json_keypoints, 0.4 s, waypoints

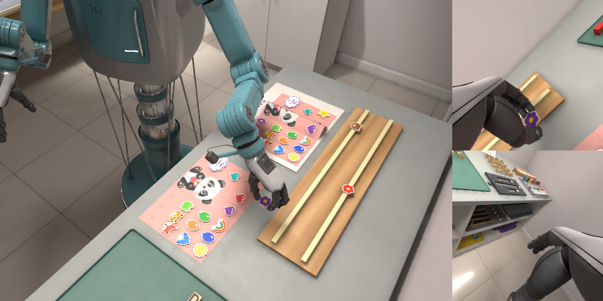R 457 -121 171, 0 0 -100, 100 0 0, 96, tips 15 -12 123, 21 106 124, 4 106 125. L 421 538 75, 0 1 -100, -34 -94 -1, 26, tips 15 -26 124, 21 -66 126, 4 -66 125. Base. Camera 915 604 781, -65 -22 -73, -32 95 0
{"right": {"points": [456.7, -121.0, 290.8, 398.5, -121.2, 170.9, 514.5, -121.1, 170.7], "thumb": [15.0, -12.0, 123.1], "index": [21.2, 105.6, 124.3], "middle": [4.0, 106.3, 125.3]}, "left": {"points": [421.1, 536.9, 194.8, 413.7, 516.2, 74.7, 429.3, 559.0, 75.0], "thumb": [14.9, -25.5, 124.0], "index": [21.0, -65.8, 125.7], "middle": [4.4, -66.5, 124.7]}, "base": [0.0, 0.0, 0.000]}

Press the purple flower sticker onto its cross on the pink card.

{"right": {"points": [456.7, -121.2, 290.8, 398.7, -121.3, 170.9, 514.7, -121.2, 170.8]}, "left": {"points": [430.2, 416.9, 194.1, 424.8, 402.4, 74.1, 435.4, 431.4, 74.1], "thumb": [15.8, -31.2, 123.1], "index": [20.6, -60.8, 124.6], "middle": [4.5, -66.8, 124.8]}, "base": [0.1, 0.0, 0.000]}
